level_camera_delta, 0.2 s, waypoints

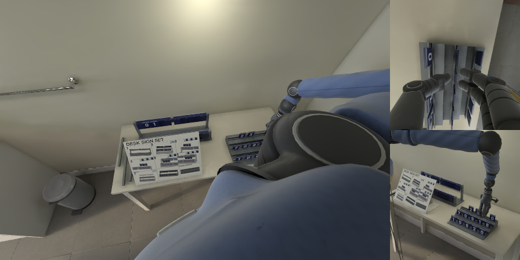R 499 823 588, 0 100 -7, 17 -7 -98, 16, tips 0 -20 177, 15 19 178, -15 18 178. Base. Head -41 52. Camera 954, 0 79 61, 100 0 0

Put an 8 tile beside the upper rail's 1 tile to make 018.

R533514500500500500499t500500500i500500500m500500500 B500500500 E501500
